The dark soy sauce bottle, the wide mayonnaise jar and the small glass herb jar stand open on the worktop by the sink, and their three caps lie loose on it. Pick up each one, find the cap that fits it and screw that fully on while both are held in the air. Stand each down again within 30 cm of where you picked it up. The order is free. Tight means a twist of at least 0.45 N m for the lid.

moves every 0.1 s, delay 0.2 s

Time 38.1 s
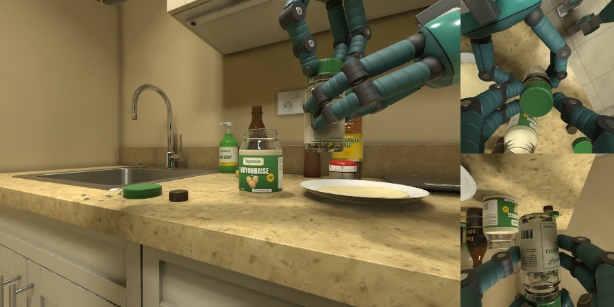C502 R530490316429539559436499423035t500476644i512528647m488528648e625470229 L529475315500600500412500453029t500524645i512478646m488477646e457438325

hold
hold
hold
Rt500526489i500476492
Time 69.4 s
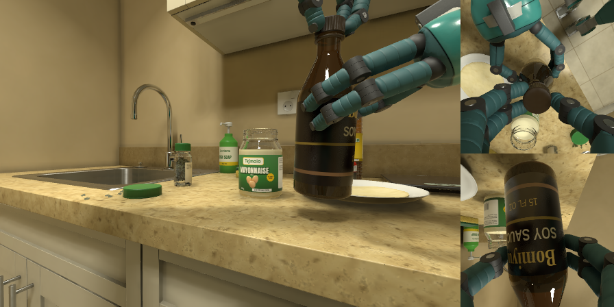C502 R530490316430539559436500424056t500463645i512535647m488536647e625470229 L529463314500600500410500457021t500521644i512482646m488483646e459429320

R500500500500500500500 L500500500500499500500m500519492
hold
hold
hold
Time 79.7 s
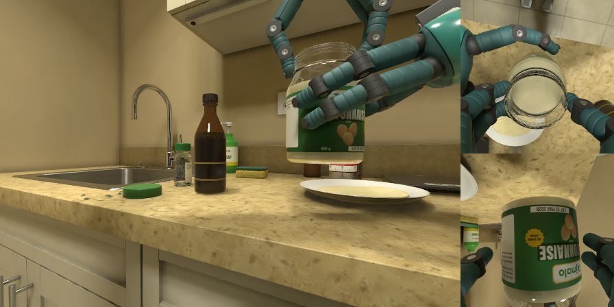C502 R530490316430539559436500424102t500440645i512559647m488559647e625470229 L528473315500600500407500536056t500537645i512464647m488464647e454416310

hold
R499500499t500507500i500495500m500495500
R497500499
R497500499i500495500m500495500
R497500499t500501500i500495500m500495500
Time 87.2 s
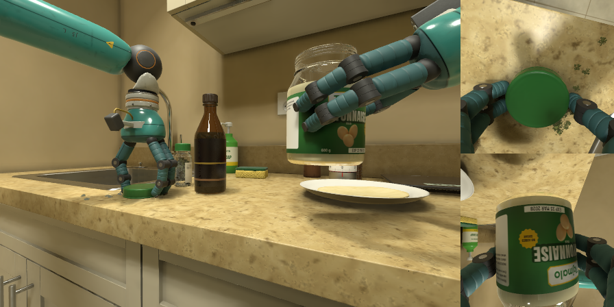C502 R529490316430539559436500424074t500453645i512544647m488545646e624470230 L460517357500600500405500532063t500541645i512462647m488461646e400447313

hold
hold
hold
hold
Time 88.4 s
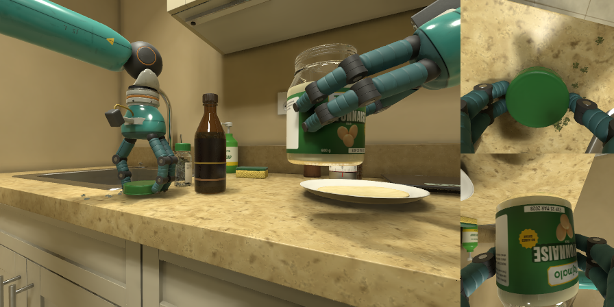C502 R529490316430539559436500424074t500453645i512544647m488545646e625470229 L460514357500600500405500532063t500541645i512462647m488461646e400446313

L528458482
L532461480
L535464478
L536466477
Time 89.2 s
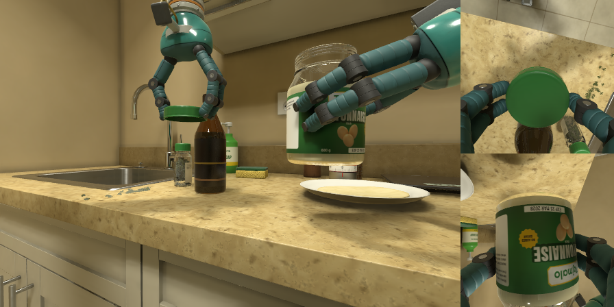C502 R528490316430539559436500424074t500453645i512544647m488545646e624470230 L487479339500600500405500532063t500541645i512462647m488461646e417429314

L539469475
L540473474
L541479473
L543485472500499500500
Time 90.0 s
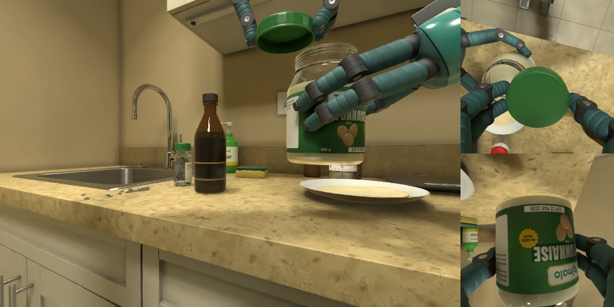C502 R529490316430539559436500424074t500453645i512544647m488545646e624470230 L522463316499600500405499532063t500541645i512462647m488461646e449415310

L511507497
L503502500
hold
hold
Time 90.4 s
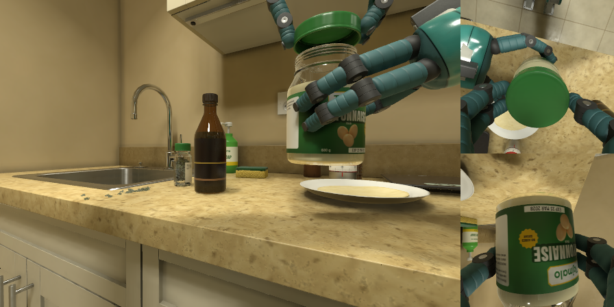C502 R529490316430539559436500424074t500453645i512544647m488545646e624470230 L529465313500600500405500532063t500541645i512462647m488461646e454415309

L500501500
L500503501
L500505502
L501506503500502500500
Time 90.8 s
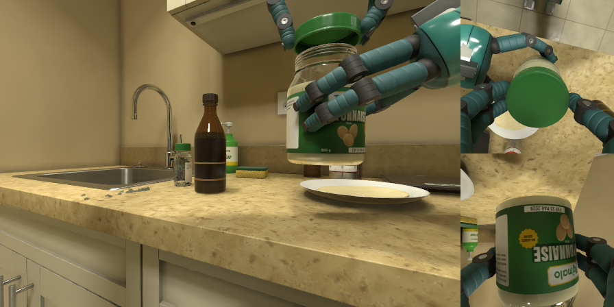C502 R529490316430539559436500424074t500453645i512544647m488545646e625470230 L528466314500600500405500532063t500541645i512462647m488461646e454415310

L501506502500508500500
L501505501500516499500
L500504501500525499500
L499504500500530500500
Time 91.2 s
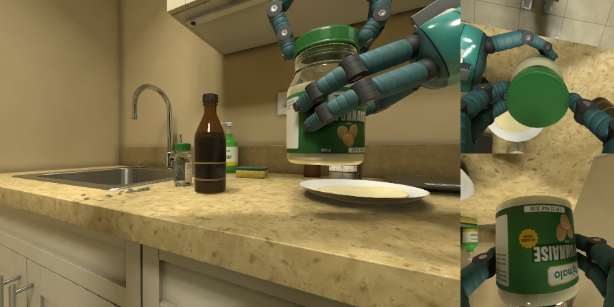C502 R529490316430539559436500424074t500453645i512544647m488545646e624470230 L529468315500600500408500540063t500541645i512462647m488461646e455416311

L499502499500521500500
hold
L500500499500501500500
hold
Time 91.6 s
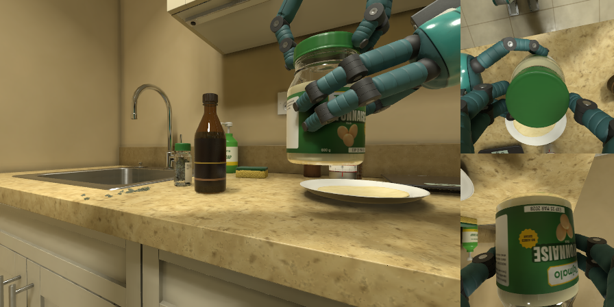C502 R529490316430539559436500424074t500453645i512544647m488545646e625470230 L529470315500600500426500568063t500541645i512462647m488461646e454419313

hold
L500503500
L499506500500502500500
L499504500500515500500
L499502499500531500500
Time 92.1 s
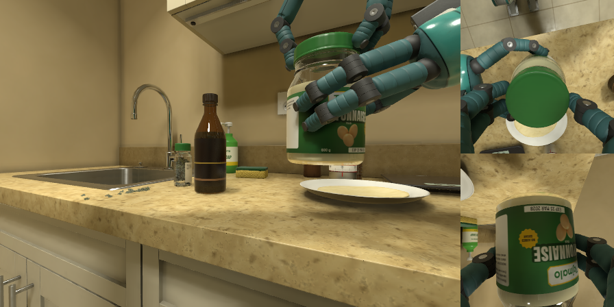C502 R529490316430539559436500424074t500453645i512544647m488545646e625470230 L529471315500600500427500568063t500541645i512462647m488461646e454420314

L499501499500544500500
L499501500500551500500e501509507
L499501500499554500500
L500501500499556500500
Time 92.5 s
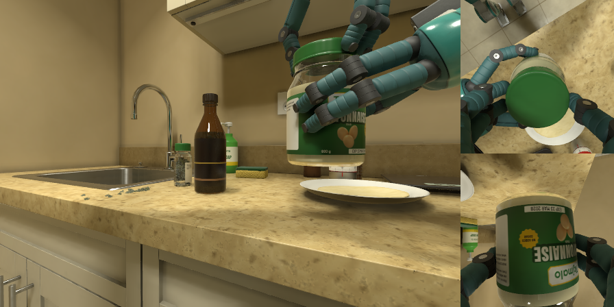C502 R529490316430539559435500424074t500453645i512544647m488545646e625470230 L529471315500600500460500592063t500541645i512462647m488461646e454423316

L500501500500556500500
L500501500500556500500e502510506
L499501499500555500500
L500501499499555500500
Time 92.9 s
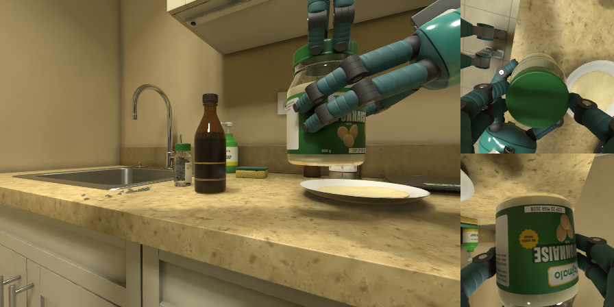C502 R529490316430539559435500424074t500453645i512544647m488545646e624470230 L528471315500600500549500587063t500541645i512462647m488461646e455428320

L500501500499555500500
L500501501500555500500
L500501500500555499500e503509505
L501501499499556500500e502506503
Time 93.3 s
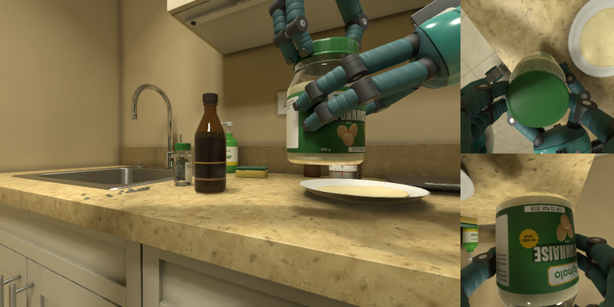C502 R529490316430539559435500424074t500453645i512544647m488545646e625470230 L528471315500600500597500523063t500541645i512462647m488461646e457433323

L501501499499555500500e502501500
L501501500500555500500
L501500500500555499500e500500500
L501500499499555499500e499499500
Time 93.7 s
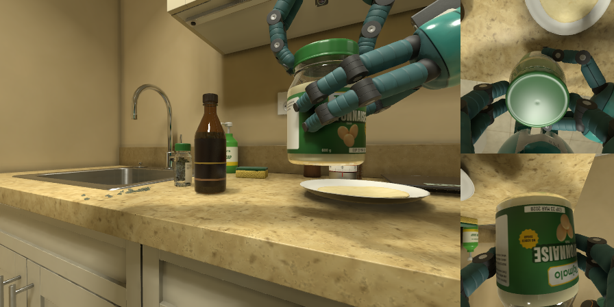C502 R529490316430539559435500424074t500453645i512544647m488545646e625470230 L529471316499600500582500443063t500541645i512462647m488461646e458435324

L500500499499555499500e499499500
L501501499499555499500e500500500
L501501499499550499500
L500500499499543500500e500499499
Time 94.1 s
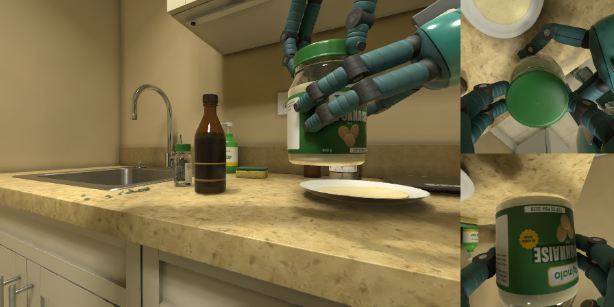C502 R529490315430539559435499424074t500453645i512544647m488545646e625470229 L529471315500600500514500401063t500541645i512462646m488461646e458435324

L500500499499536500500
L500499498499530500500
L500500498499526500500e501504502
L500501499499522500500
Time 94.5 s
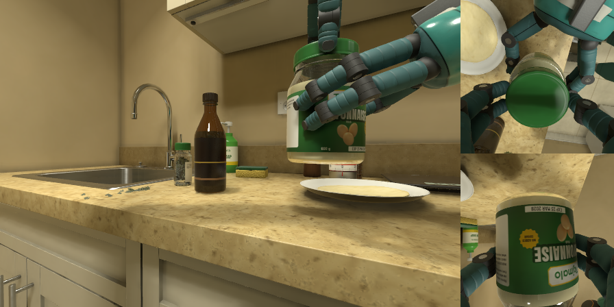C502 R529490316430539559435499424074t500453645i512544647m488545646e625470230 L529471315500600500455500411063t500541645i512462647m488461646e458435324

L500500499499521500500e499496498
L500500499499520500500
L499500499499516500500e499497499
L499501499499512501500
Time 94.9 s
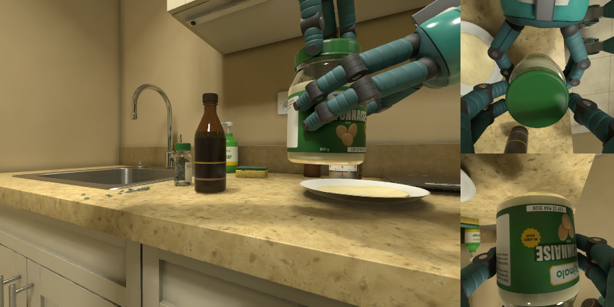C502 R529490316431539560434499425074t500454645i512545647m488546647e625470229 L529471315500600500430500429062t500541645i512462647m488461646e458434323

L499500499500510501500
R500500499500500500500 L500500500500500500500
Ri500471495m500473496
R499499499 L499499499
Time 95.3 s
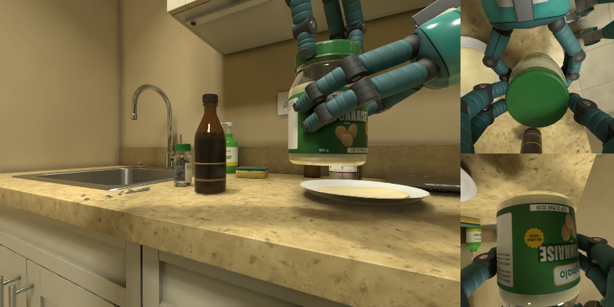C502 R529490316431539561433499426074t500455645i512546647m488546647e625470229 L529472315500600501422501438062t500541645i512462647m488461646e457434323

hold
hold
Rt500527497i500474496m500475497 L499499500
Rt500512499i500488499m500489499 L498499500
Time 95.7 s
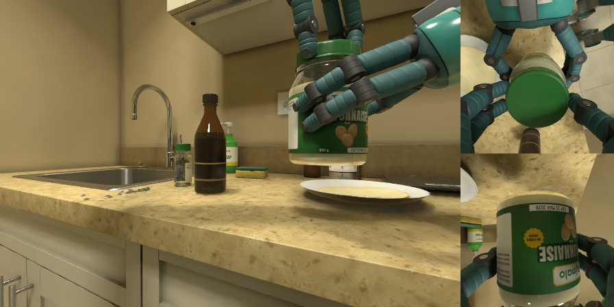C502 R529490316432539562433499426074t500455645i512546647m488546647e625470229 L529472315501600500424501435062t500541645i512462647m488461646e457434323

Rt500499500i500501500m500501500 L497499501
Rt500498500i500502500m500502500 L496499503
Rt500497500i500502500m500502500 L490499507500500500500
Rt500497500i500503500m500503500 L483498513500497500500
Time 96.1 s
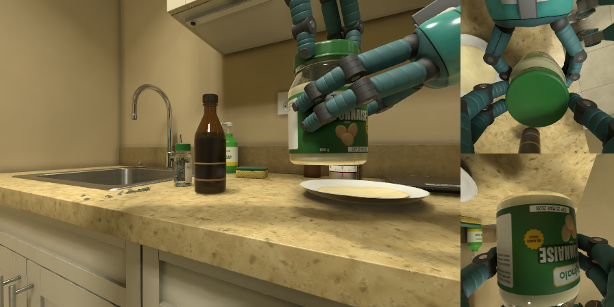C502 R529490316432539562433499426076t500454645i512547647m488547647e625470229 L529471315501600500424501435062t500541645i512462647m488461646e457434323

Rt500490500i500509500m500509500 L474497520500492501500
Rt500488501i500511500m500513500 L469498524500488501500e472501501
Ri500508500m500508500 L473500523500487500500e473503501
Rt500496500 L479506519500488500500e479504501
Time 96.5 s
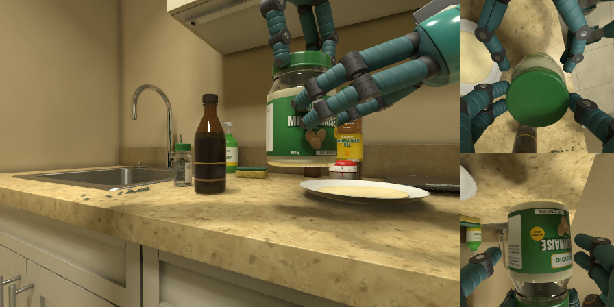C502 R529490316431539561434500425086t500449645i512552647m488552647e625470229 L522472321500600500427500431063t500541645i512462647m488461647e450436325

Rm500499500 L488517513500489501500e487506502
L494527508500489501500e491510504
L498528504500491501500e495510504
R500500500i500500499 L499523501500494500500
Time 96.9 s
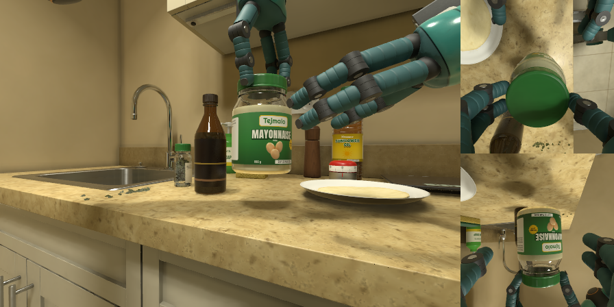C502 R529490316431539561434499425102t500440646i512559647m488560647e625470229 L512478330500600500443500418062t500541645i512462647m488461647e439440326

L500515499500497500500
L500508499
hold
L500499500
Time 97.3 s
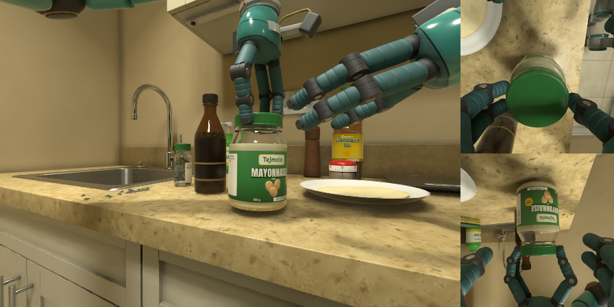C502 R529490316431539561434499425102t500440645i512559647m488559647e625470229 L512488331499600500450500414062t500541645i512462647m488461647e438443327

hold
hold
R502499498 L500501500t500476495i500519497m500519497
R504497496 Lt500492499i500506499m500507499
R507496494 Lt500501500i500499500m500499500
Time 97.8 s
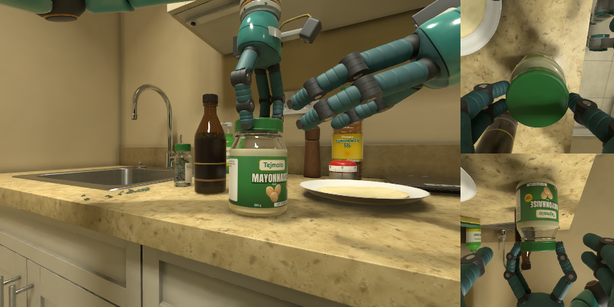C502 R529490316431539561434499425102t500440645i512559646m488559647e625470229 L512489331499600500450500414063t500541645i512462647m488461647e438443328

R508496493 L500499500t500502500i500498500m500498500
R509495492 L500491500t500502500i500496500m500496500
R510493490 L500481500t500502500i500495500m500495500
R511493490 L497471496t500510500i500487500m500488500
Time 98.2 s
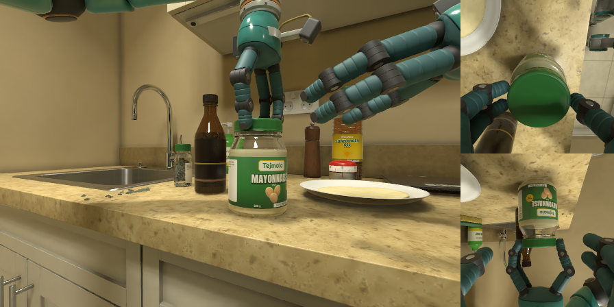C502 R533488312431539561434499425102t500440645i512559646m488559647e626469224 L512488331499600500450500414069t500545645i512460647m488459647e438443327

R511494491 L494466491t500511500i500487500m500488500
R509495492 L488467485t500508500e493483491
R507496493 L484471481
R505496494 L485479482
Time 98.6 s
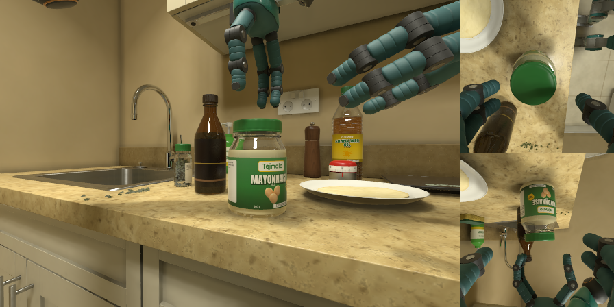C502 R537485309431539561434500425102t500440645i512559646m488559647e628467218 L509474327499600500449500414091t500555645i512447647m488447647e437437325

R505497496 L489487487
R503499498 L494494493
hold
L500500500
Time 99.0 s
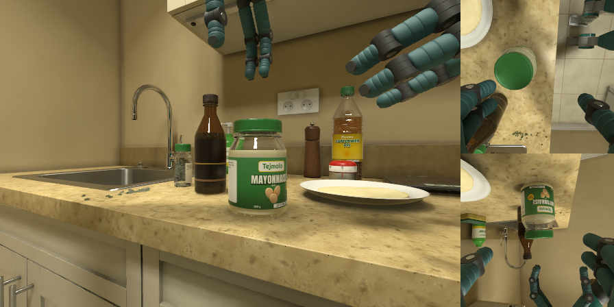C501 R539484307431539561434500425102t500440645i512559646m488559647e629467215 L504468322500600500449500414093t500556645i512446647m488446647e433434323

hold
hold
hold
hold
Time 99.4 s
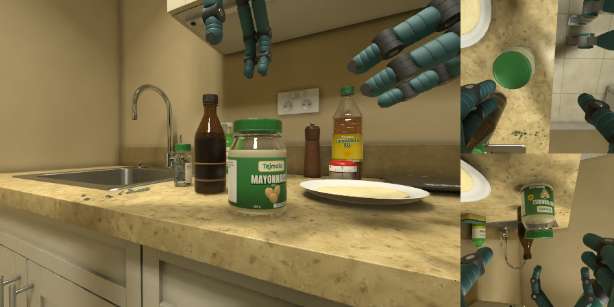C502 R539484307431539561434500425102t500440645i512559646m488559647e629467215 L504468321499600500449500414093t500556645i512446647m488446647e433434323

hold
hold
hold
hold
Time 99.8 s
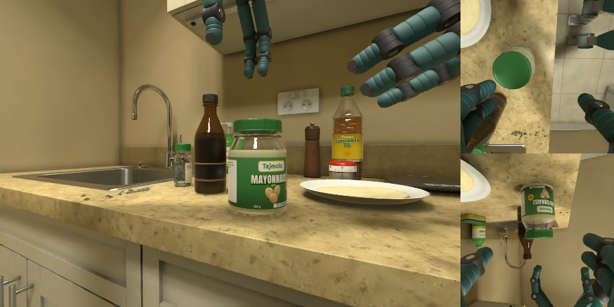C502 R539484307431539561434500425102t500440645i512559646m488559647e629467215 L504468321499600500449500414093t500556645i512446647m488446647e433434323

done
